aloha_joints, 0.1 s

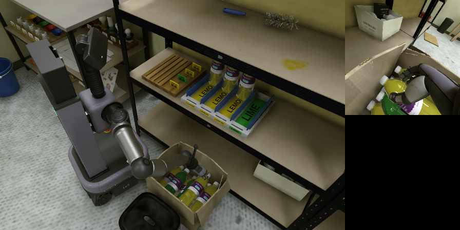R joints 90 103 57 109 41 43 -63, 373 -464 277, 31 28 -91, 26 -94 -20, 41, tips 13 14 105, 18 66 105, 3 68 105, -11 69 102. Torso joints 251. Base. Camera -167 -947 1521, 39 55 -74, 82 -58 0
[1.579, 1.792, 0.987, 1.900, 0.723, 0.750, -1.096, 0.51, 0.013, 0.014, 0.105, 0.018, 0.066, 0.105, 0.003, 0.068, 0.105, -0.011, 0.069, 0.102, 0.251, 0.000, 0.000, 0.000]

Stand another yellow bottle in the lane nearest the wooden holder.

[1.554, 1.580, 0.807, 1.664, 0.503, 0.480, -0.761, 0.56, 0.013, 0.010, 0.105, 0.018, 0.068, 0.105, 0.003, 0.069, 0.105, -0.011, 0.069, 0.102, 0.251, 0.000, 0.000, 0.000]
